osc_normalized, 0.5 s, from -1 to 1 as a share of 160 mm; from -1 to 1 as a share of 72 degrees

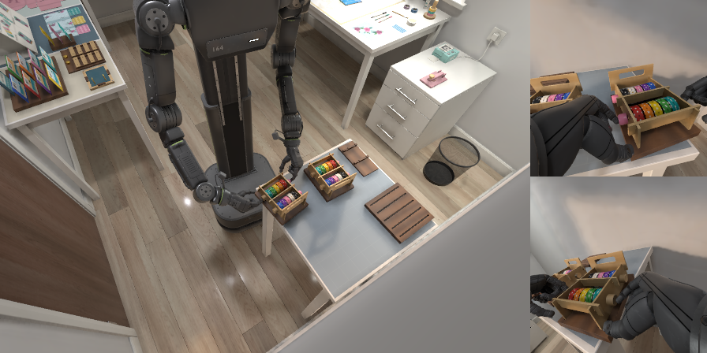R 421 -65 42, -26 82 -51, 95 31 0, 20, tips 13 16 105, 12 61 104, 5 36 63, -8 34 56, -17 33 50. L 377 77 43, 18 -53 -83, -94 -33 0, 24, tips 12 -16 104, 11 -69 105, 5 -37 62, -8 -34 56, -18 -33 50. Base. Camera 903 -245 986, -49 22 -84, 39 92 1

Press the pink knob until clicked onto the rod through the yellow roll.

[0.000, 0.000, 0.000, 0.000, 0.000, 0.000, 0.48, 0.000, 0.000, 0.000, 0.006, 0.002, 0.001, 0.000, 0.000, 0.000, 0.000, 0.000, 0.000, 0.000, 0.000, 0.000, -0.017, -0.007, -0.005, 0.000, 0.000, 0.000, 0.74, 0.000, 0.000, 0.000, 0.008, 0.045, -0.004, 0.000, 0.000, 0.000, 0.000, 0.000, 0.000, 0.000, 0.000, 0.000, 0.000, 0.000, 0.000]
